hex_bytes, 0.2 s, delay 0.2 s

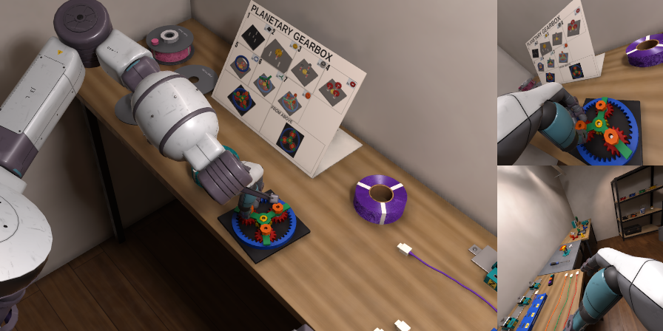R 218 869 324, 65 62 43, 54 2 -84, 119, tips 21 -14 152, 30 130 154, 6 130 155. L 3 1088 903, -1 100 1, -23 1 -97, 14, tips 21 -41 152, 34 -76 155, 9 -75 154. Base. Camera 1143, 0 72 69, 100 0 0

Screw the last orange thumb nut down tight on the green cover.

8008008008008008000008008008008008008008008008007FB7FB7FE800804C9DFFF800800800800800800800800800800800800
